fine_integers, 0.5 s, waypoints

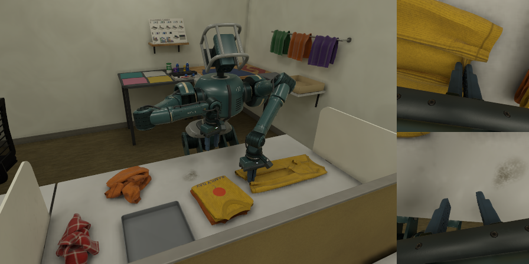R 286 -153 121, 0 -1 -100, 35 -94 1, 45. L 459 -31 15, -1 1 -100, 0 -100 -1, 4. Base. Camera 1192 -552 706, -83 30 -46, 34 94 0
28556,-15295,12073,30811,5593,-62,4542,45873,-3091,1457,-31350,71,105,431,0,0,0

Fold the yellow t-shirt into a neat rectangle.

28568,-15299,12037,30814,5595,-75,4542,45929,-2880,2311,-31346,-63,107,364,-7,1,0
